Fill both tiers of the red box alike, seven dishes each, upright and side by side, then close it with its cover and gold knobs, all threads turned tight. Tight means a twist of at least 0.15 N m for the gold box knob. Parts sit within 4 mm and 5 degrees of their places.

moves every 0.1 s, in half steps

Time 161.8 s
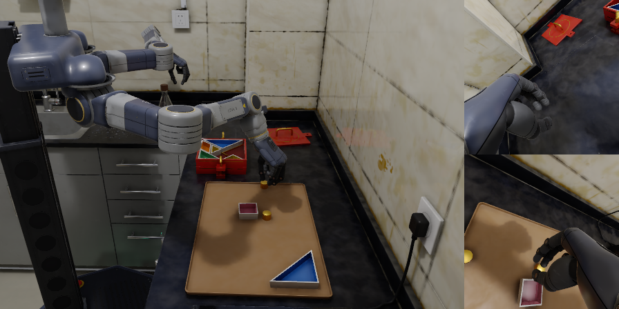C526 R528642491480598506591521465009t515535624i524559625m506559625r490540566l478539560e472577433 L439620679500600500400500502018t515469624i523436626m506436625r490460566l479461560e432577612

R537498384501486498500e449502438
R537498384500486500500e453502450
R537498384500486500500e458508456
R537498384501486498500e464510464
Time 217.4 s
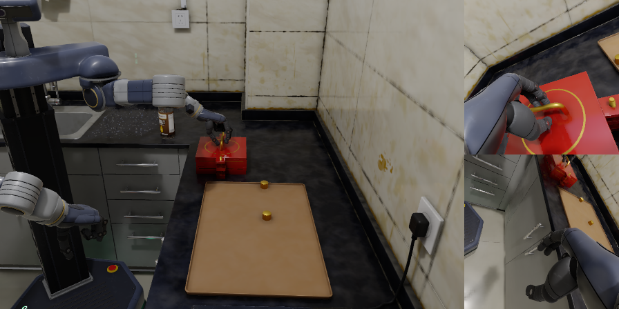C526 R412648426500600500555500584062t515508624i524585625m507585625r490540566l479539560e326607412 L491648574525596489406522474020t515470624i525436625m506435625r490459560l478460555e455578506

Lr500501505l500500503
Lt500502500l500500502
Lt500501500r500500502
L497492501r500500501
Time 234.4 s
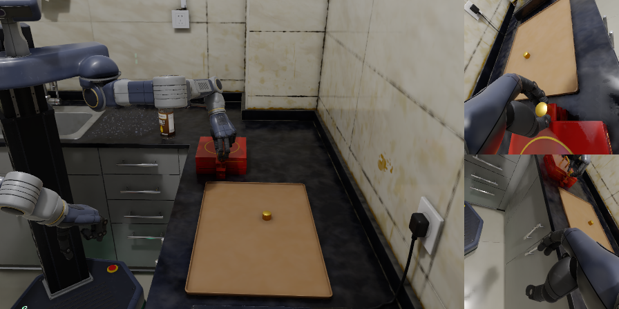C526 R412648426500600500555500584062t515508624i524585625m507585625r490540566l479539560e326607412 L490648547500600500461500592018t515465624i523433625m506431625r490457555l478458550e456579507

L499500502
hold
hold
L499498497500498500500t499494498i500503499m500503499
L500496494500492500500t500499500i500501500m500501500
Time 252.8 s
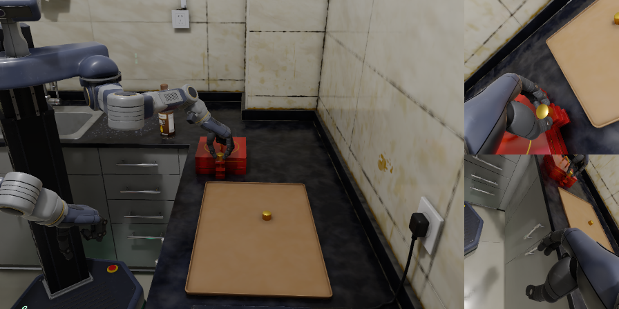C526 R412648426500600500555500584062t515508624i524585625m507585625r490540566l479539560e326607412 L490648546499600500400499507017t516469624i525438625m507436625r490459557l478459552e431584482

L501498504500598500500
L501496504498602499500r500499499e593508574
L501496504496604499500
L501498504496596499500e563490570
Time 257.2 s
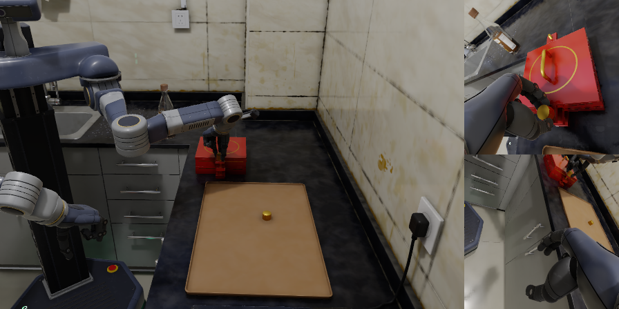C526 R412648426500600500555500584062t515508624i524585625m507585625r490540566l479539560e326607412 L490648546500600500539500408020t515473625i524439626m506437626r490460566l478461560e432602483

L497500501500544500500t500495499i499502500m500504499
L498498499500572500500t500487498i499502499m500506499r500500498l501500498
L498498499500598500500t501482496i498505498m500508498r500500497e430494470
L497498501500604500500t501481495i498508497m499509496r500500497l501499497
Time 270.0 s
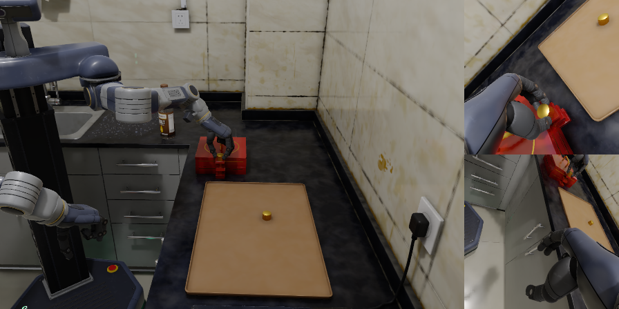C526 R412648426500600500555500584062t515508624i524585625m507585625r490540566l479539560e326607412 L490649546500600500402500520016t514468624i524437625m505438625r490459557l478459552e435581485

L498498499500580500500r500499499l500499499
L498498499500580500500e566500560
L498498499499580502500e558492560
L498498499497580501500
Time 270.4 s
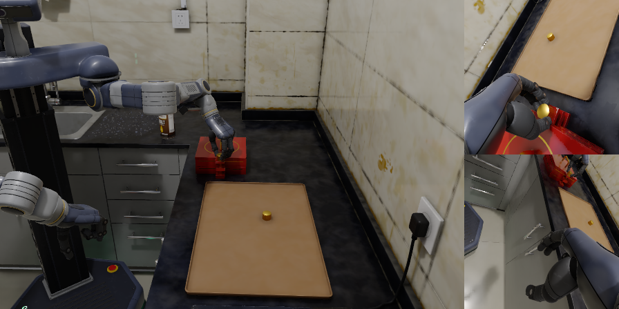C526 R412647426500600500555500584062t515508624i524585625m507585625r490540566l479539560e326607412 L490649546500600500430500572016t514468624i524438625m505438625r490458556l478458551e450580498

L496498499498572499500e537498546
L496498499500560500500e523478537
L496498499500538500500e512472527
L496498499500516500500
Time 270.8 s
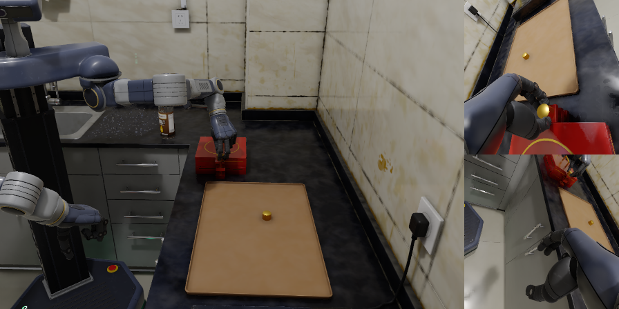C526 R412648426500600500555500584062t515508624i524585625m507585625r490540566l479539560e326607412 L490649546500600500462500592016t514468624i524438625m505438625r490458556l478458551e456577507

hold
hold
Lt503474490m500514494r500499500
L496498499500496500500t501487496i498506498m500507497
L496498499500490500500t500501500i500499500m500499500r500501500
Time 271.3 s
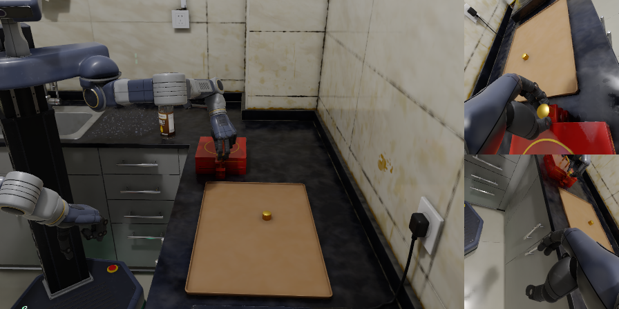C526 R412648426500600500555500584062t515508624i524585625m507585625r490540566l479539560e326608412 L490649546500600500461500592017t514469624i524437625m505438625r490457556l478458551e456577507

L496498499500466500500t500502500i500498500m500498500r500501500
L496498499500442500500t501502500i500497500m500497500e474484470
L496498501500430500500t501503500i500496500m500496500
L497498501500434500500i500498500m500497500
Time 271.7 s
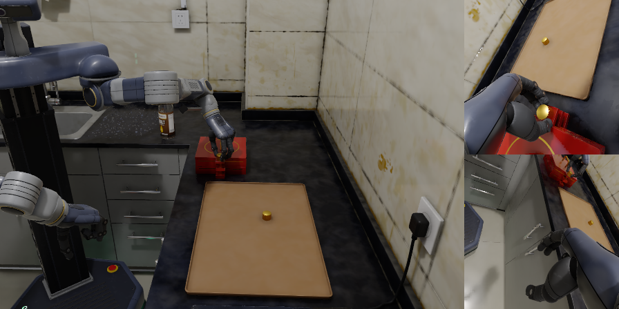C526 R412647426500600500555500584062t515508624i524585625m507585625r490540566l479539560e326607412 L490649546500600499426500568025t514473624i524433625m505433625r490458556l478458551e451574501

L497500501500458500500i501500500e472492471
Li500501500r500502502l500501501
L499498502i499500500m501500500r500501506l501503503
Lt501501500i499499500r500501506l501502506
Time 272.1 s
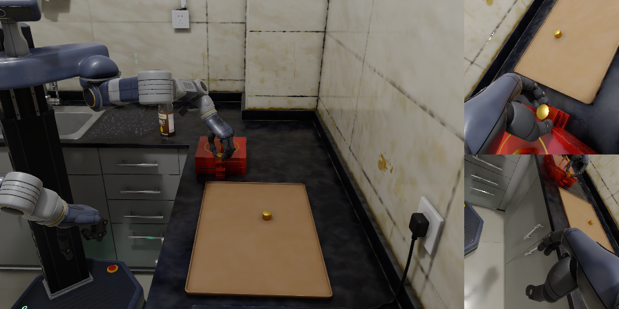C526 R412648426500600500555500584062t515508624i524585625m507585625r490540566l479539560e326607412 L490648546500600499419500558026t514474624i524433625m505433625r490460560l478460553e448573498

Ll500501504
Lr500500502l500500502
Lt500496500i500503500m500505500r500500504l500501504
hold
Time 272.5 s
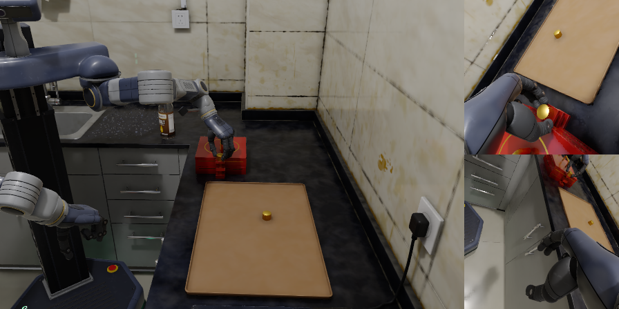C526 R412648426500600500555500584062t515508624i524585625m507585625r490540566l479539560e326607412 L490648546500600500419500558023t515473624i524434625m506435625r490460565l478461558e448573498

Lt500496500i500503500m500505500
Lt500501500i500503500m500500499
Li500503500m500500499
Li500501501
Lt501489498i499503499m500506499r500500499l501499499
Lt502480494i498508497m500510496r500500497l501500497
L497500501500506500500t501487497i499505498m500507498l501499497
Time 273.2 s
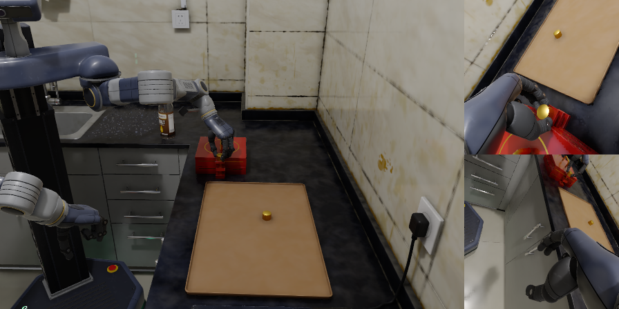C526 R412648426500600500555500584062t515508624i524585625m507585625r490540566l479539560e326607412 L490649546500600500419500559018t515470624i523437625m506437625r490460565l479461559e448573498

L497498501500518500500t501485496i499506498m500508497r500500497
L497498501500530500500t501483494i499508497m500509496r500500497l501500498
L497498501500538500500t501481494i499509497m500510496r500500497l500500498e520506522
L497498501500544500500r500500497l500500498
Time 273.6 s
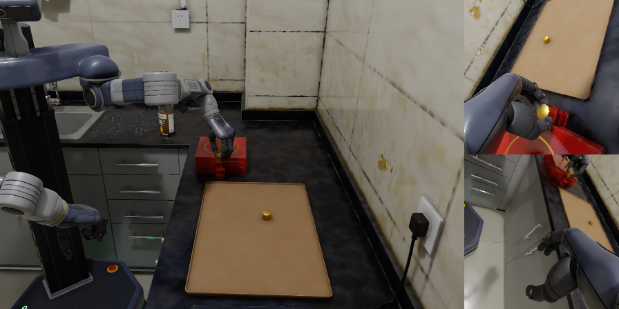C526 R412648426500600500555500584062t515508624i524585625m507585625r490540566l479539560e326607412 L490649546500600500432500574017t516469624i524437625m506437625r490460561l479460555e451575502

L498498499500546500500t500481493m499511495r500500497l500500498
L498498499500542500500t500480493i498509497l500499498
L498498499498534499500t500479493i498510497r500499497l500499498e513502517
L497498501498524499500l500499498
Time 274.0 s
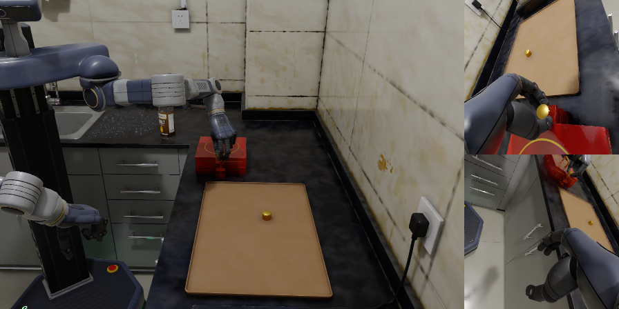C526 R412647426500600500555500584062t515508624i524585625m507585625r490540566l479539560e326607412 L490649546500600500458500591017t516469624i523437625m505438624r490460558l479460553e455577506

Lt500478492m500511496
Lt500476491i499511496m500512495r499499499l500499499
Lt500474489i499513495m500513494
Lr499498499
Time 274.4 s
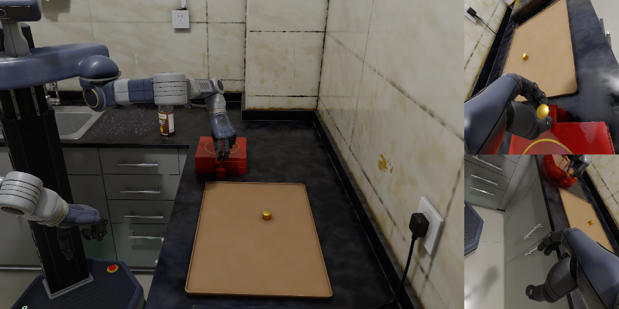C526 R412648426500600500555500584062t515508624i524585625m507585625r490540566l479539560e326607412 L490649546500600500462500593017t516469624i524437625m505438625r490459556l478458551e456577507

Li498512496
Lt499474490m500514494
L496496499
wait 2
L498496499500498500500t499486496i499506498m501507497
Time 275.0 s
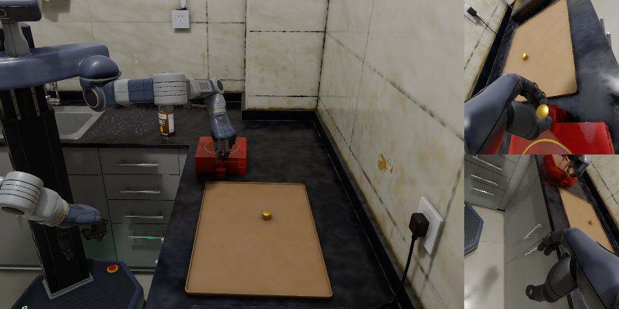C526 R412648426500600500555500584062t515508624i524585625m507585625r490540566l479539560e326607412 L490649546500600500462500592017t516469624i523437625m505438625r490457556l478458551e456577507

L498496499500492500500t500499500i501500500m500501500
L498498499500472500500t500501500i500498500m500499500
L496498501501450498500t500502500i500497500m499497500
L496498501501428498500t500502500i499497500m500497500e462482457
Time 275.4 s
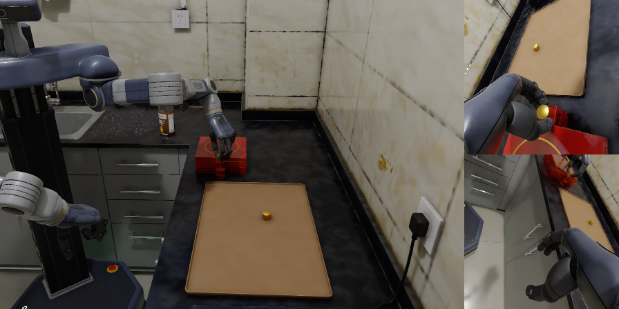C526 R412648426500600500555500584062t515508624i524585625m507585625r490540566l479539560e326607412 L490648546500600500438500578022t516472624i524435625m505435625r490457556l478458551e453576504

L498498499500412500500
L498498499500404500500i499500500e430484434
L497498501502406501500t500501500i501500500m500499500r500500503l501502502
L496498501502420501500i501499500m501499500r500501504l501502503e423494442
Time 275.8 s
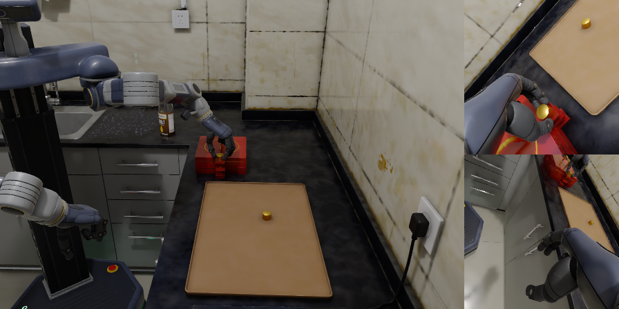C526 R412648426500600500555500584062t515508624i524585625m507585625r490540566l479539560e326607412 L489648546499600499402500521025t516473624i523434625m505433625r490458558l479459552e440572491

L497498501501436498500r500501503l500502505
L499498502501464498500r500503504l500501504
Lr500502503l500500503
Lr500501503
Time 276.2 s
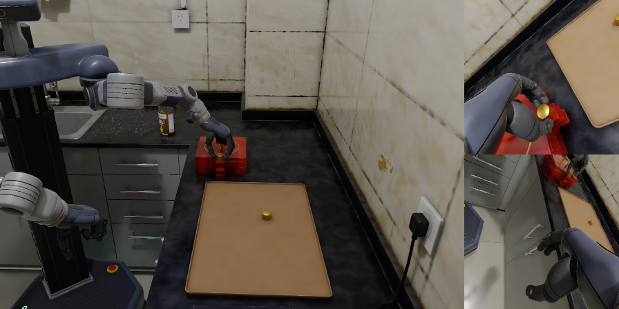C526 R412648426500600500555500584062t515508624i524585625m507585625r490540566l479539560e326607412 L490648546500600499400500498026t516473624i524433625m506432625r490460562l478461557e431572485

L499500502502500501500t499501500r500500502l501500502
Lr500500502
Lr500500502
Lt500496500i500502501m500504500r500500502l500500501
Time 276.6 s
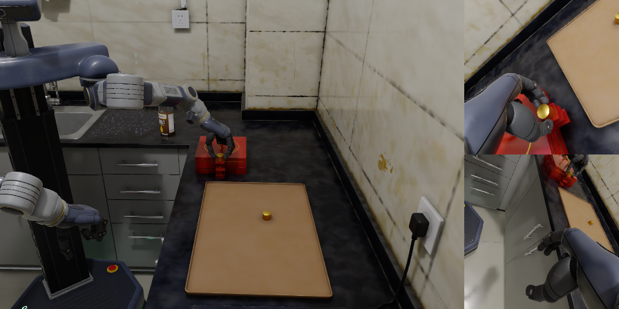C526 R412648426500600500555500584062t515508624i524585625m507585625r490540566l479539560e326607412 L490648546500600500400500498026t515474624i524433625m506433625r490460565l479461559e431572485

Li500503501m500505500
Lt500496500i500504500m500505500
Lt500496500i500506500m500500499
Lt500495499i499504499m500503499
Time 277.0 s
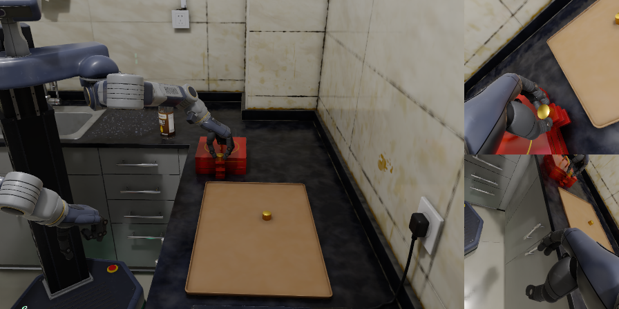C526 R412648426500600500555500584062t515508624i524585625m507585625r490540566l479539560e326607412 L490648546500600500400500498020t515470625i524436626m506435625r490460566l478461559e431572485

Lt501484495i498508497m500509496r500499498l501500498
Lt502480493i498510496m500512496r500500497
Ll501499497
L497498501500504500500i498511497r500500497
L498498499500520500500r500500497l501500498e517496512
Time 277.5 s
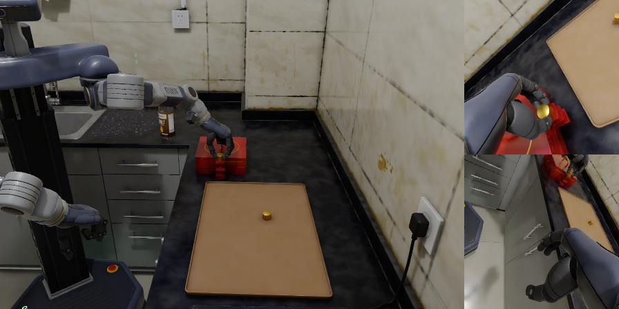C526 R412648426500600500555500584062t515508624i524585625m507585625r490540566l479539560e326607412 L490648546500600500400500499017t515468624i524437625m506437625r490460562l479460556e431572485

L498498499500538500500r500500497l500500498
L498498499497556501500
L498498499497570501500t500478492i498512496m499512495r500499497l500500498e565504550
L496498499500576500500t499480493m499511496l500499498
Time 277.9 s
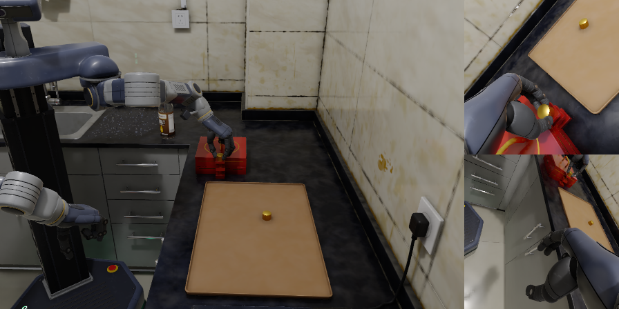C526 R412647426500600500555500584062t515508624i524585625m507585625r490540566l479539560e326607412 L490648546500600500407500538016t518469624i523437625m506437625r490460559l479460554e442573493

L496498499500576500500t499478492m500511495r500499498l500499498e554508552
L497498501500574500500t498480493i499510497m501510496r500499498l500499498
L497498501498572499500t498478492i499511497m500511496
L497498501498564499500t497475490i499512496m500512495r500499499l500499499e532514536
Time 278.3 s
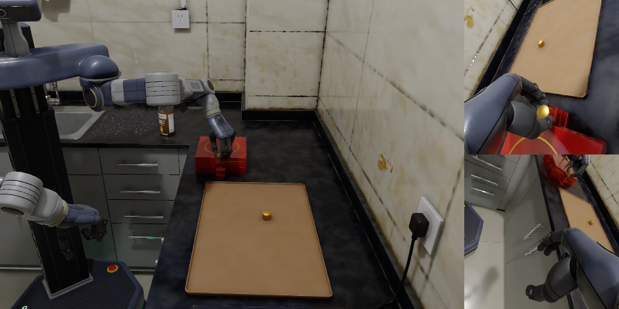C526 R412648426500600500555500584062t515508624i524585625m507585625r490540566l479539560e326607412 L490648546500600500442500581016t519469624i524438625m506438625r490459557l478459551e453576503

L497498501499550502500t497472488i498513495m500513494r500499499
L497498501500528500500r499498499
Lt496473489
hold
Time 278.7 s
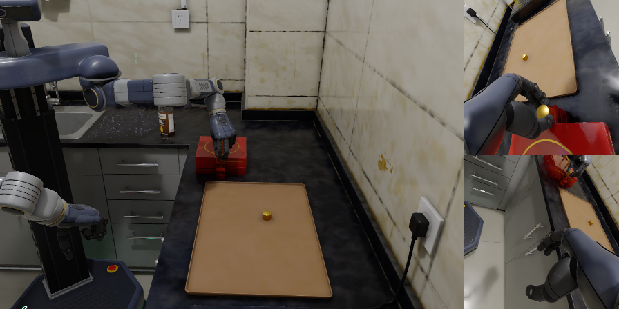C526 R412648426500600500555500584062t515508624i524585625m507585625r490540566l479539560e326607412 L490648546500600500462500593015t519468624i524438625m506438625r490457556l478458551e456577506

hold
L497498501499498502500t497486495i499507498m500507497
L497498501499492502500t501500500i500500501m500501500
L497498501500468500500t500501500i500498500m500499500
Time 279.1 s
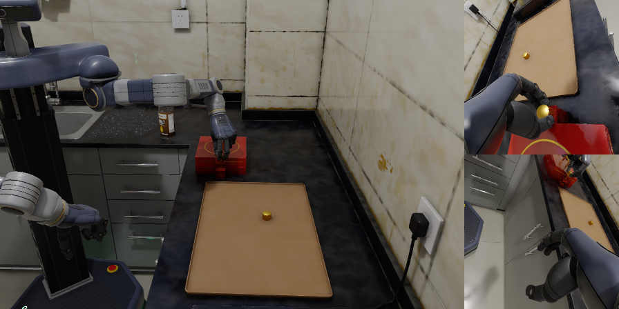C526 R412648426500600500555500584062t515508624i524585625m507585625r490540566l479539560e326607412 L490648546499600500457500590018t520469624i524437626m506437626r489457556l478458551e455577506

L497498501501442498500t500503500i500497500m500498500e472482469
L496498501500432500500t500503499i500496499m500497499
L496498499500434500500t500503500m500497500
L498498499500458500500m500498500
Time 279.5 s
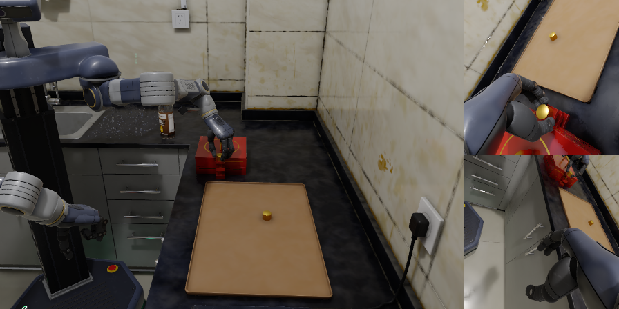C526 R412648426500600500555500584062t515508624i524585625m507585625r490540566l479539560e326607412 L489648546500600499420500560025t519473624i524433625m506432625r489457556l478458551e449574499

Lm500499500e489492490
hold
Lt498500500r500502504l501502503
Lt497500500r500501503l500501503
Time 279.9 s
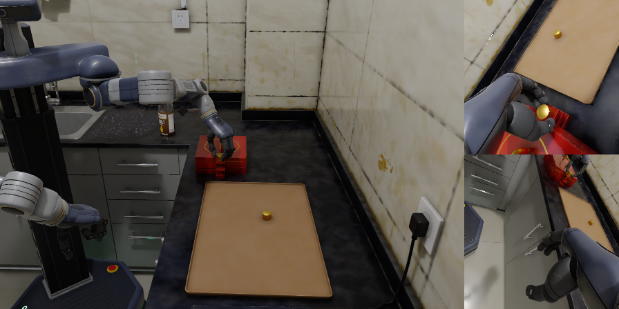C526 R412648426500600500555500584062t515508624i524585625m507585625r490540566l479539560e326607412 L490648546500600499419500558026t518474624i524433625m506432625r490458558l478459553e448573498

L497498501r500502507l501502505
Lt497496500i499504500m500505500r500501508l501501506
Ll501501505
Lt499496500i500504500m500505500
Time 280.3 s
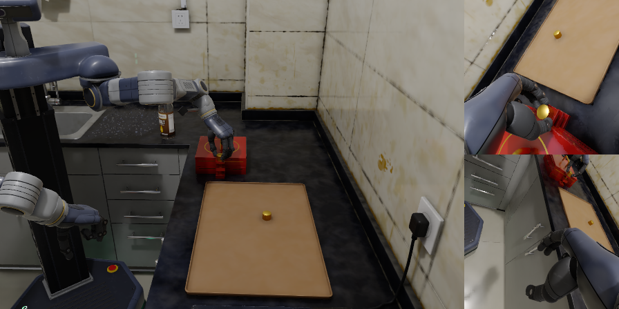C526 R412648426500600500555500584062t515508624i524585625m507585625r490540566l479539560e326607412 L490648546500600499419500559021t515471624i524436625m506435626r490459566l479461559e448573498

Lt500501500i500499500m500501499
Lt501489497i499504499m500506497r500500499l500500499
Lt502478493i498509497m500511495r500500497l500500497
Lt503472489i498514496m499515494l501500497
Lr500500497
L498498499501506498500t503473489i498513495m499515494r500500497l501499498
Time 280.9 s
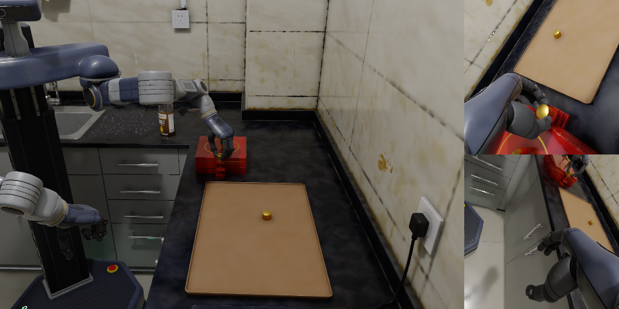C526 R412648426500600500555500584062t515508624i524585625m507585625r490540566l479539560e326607412 L489648546500600499419500559016t516468624i524437625m506436625r490460563l479461557e448573498

L498498499501518498500t502477491i498511496m500513495l501499498
L500498500500530500500t501482494i499508497m501510496r500500497l500500498
L498498499500538500500l500500498
L498498499500544500500r500499497l500500498e521506524
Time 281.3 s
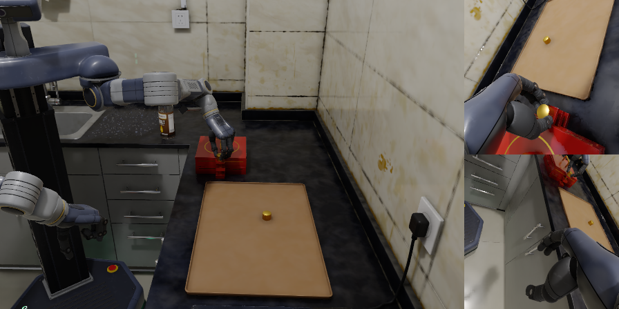C526 R412647426500600500555500584062t515508624i524585625m507585625r490540566l479539560e326607412 L490648546500600500432501574016t518468624i524438625m506437625r490460560l479460554e451575501

L496498499499546502500t498478492i498510497m500511496l500499498
L497496501500542500500t498476490i498510497m499512495r500499497l500499498
L497496501500534500500t498473489i498511497m499513495r500499498
L499498502500524500500t497474489m500513494l500499499
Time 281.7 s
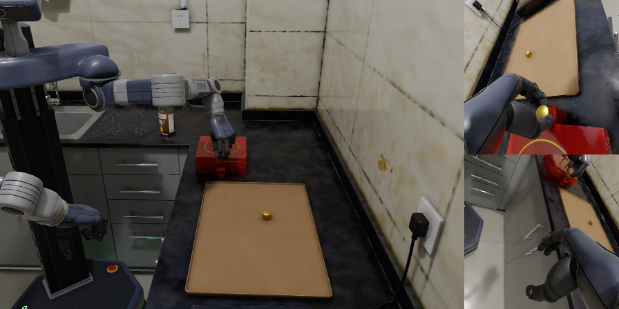C526 R412648426500600500555500584062t515508624i524585625m507585625r490540566l479539560e326607412 L489648546500600500458500591015t519467624i523438625m505437625r490458557l478459551e455577506

Li499512496r500499499
Lt495475489r500499499
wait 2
Lt496487496i498506498m500507498
L498496499t500501500i499500500m500501500
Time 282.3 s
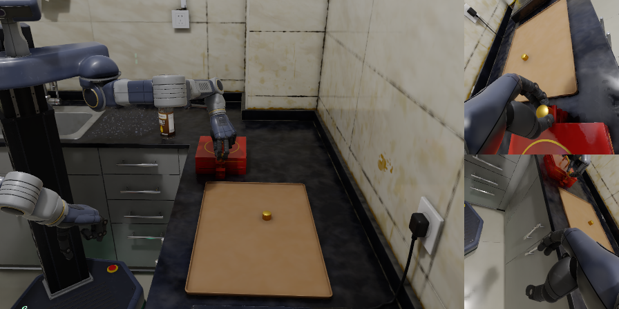C526 R412648426500600500555500584062t515508624i524585625m507585625r490540566l479539560e326607412 L489649546500600500462500592015t520467624i524439625m506437625r490457556l478458551e456578506

Lt500502500i500498500m500499500
Lt500502500i500497500m500497500
Lt499502500i500496500m500496500
Lt498508500i500492500m500492500r500501502l500501501
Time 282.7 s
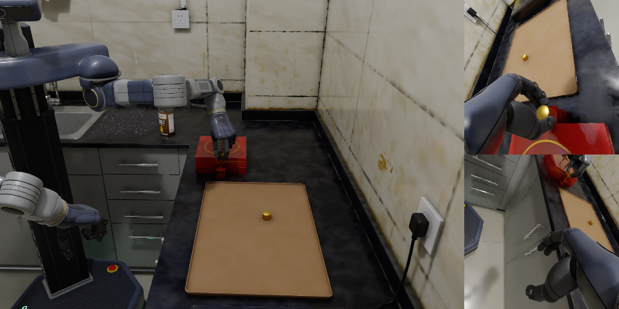C526 R412648426500600500555500584062t515508624i524585625m507585625r490540566l479539560e326607412 L490648546500600500462500593021t521471624i524435625m506434625r490457556l478458551e456578506

Lt496512500i500490500m500491500r500503503l501503503
Lt496509500r500502506l500501504
Lr500501504l500501503
Lt498501500r500500503l500500502
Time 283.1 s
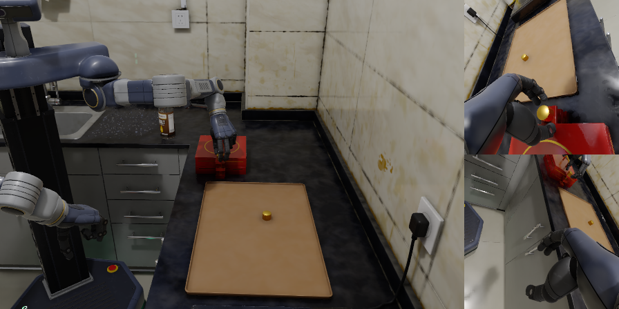C526 R412648426500600500555500584062t515508624i524585625m507585625r490540566l479539560e326607412 L490648546500600500462500593041t516481624i524426625m506425625r490460561l478460555e456578506

Lr500500502l500500503
L497498501r500500502
L497488501r500500502l500500503e496488499
L497468501r500500502l501500502e492478497
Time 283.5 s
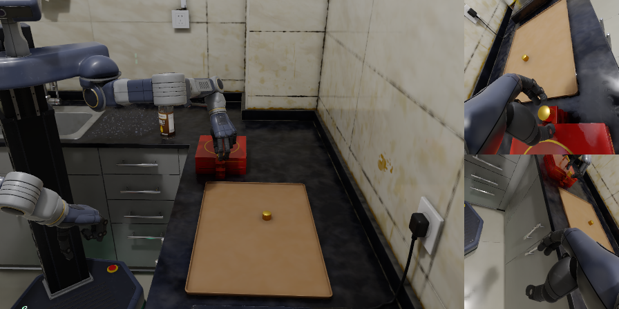C526 R412648426500600500555500584062t515508624i524585625m507585625r490540566l479539560e326607412 L490647546500600500462500593042t515482624i524425625m506425625r490460564l478460558e455577506

L509460480500498500500r500500502e482478483
L530466443500494500500l501500501e466480463
L546478414500490500500r500500501e455486451
L555490400500488500500e455496451
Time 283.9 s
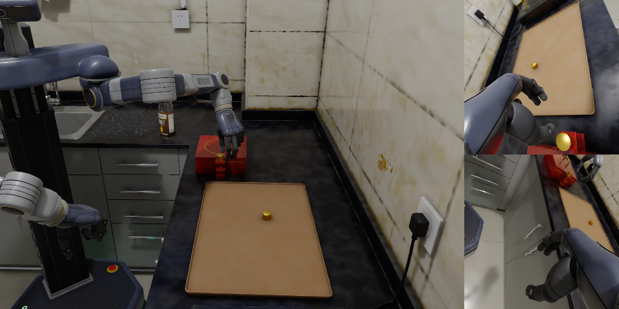C526 R412648426500600500555500584062t515508624i524585625m507585625r490540566l479539560e326608412 L497640532499600500457500590042t515482624i524425625m506425625r490460566l479461560e449573500

L556496397501488498500e458500456
L556498397501488498500e460504461
L556498397499488497500e467508468
L556498397499488497500e475514475
